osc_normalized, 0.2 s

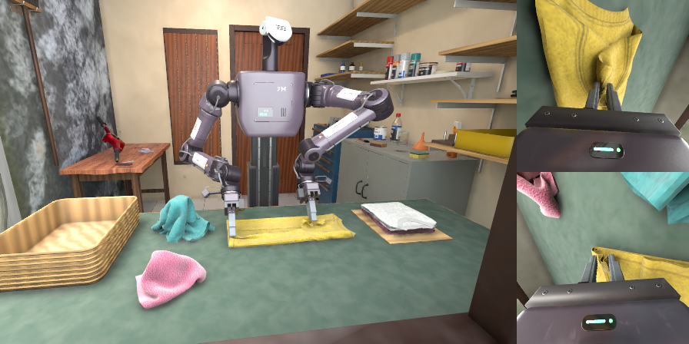R 473 -196 30, 61 -1 -79, -79 1 -61, 21. L 412 98 36, 62 -1 -79, 79 0 62, 13. Base. Camera 1250 -227 453, -95 14 -27, 15 99 0

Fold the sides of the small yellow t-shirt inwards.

[0.000, 0.000, 0.000, 0.000, 0.000, 0.000, 0.60, 0.000, 0.000, 0.000, 0.000, 0.000, 0.000, 0.60, 0.000, 0.000, 0.000]
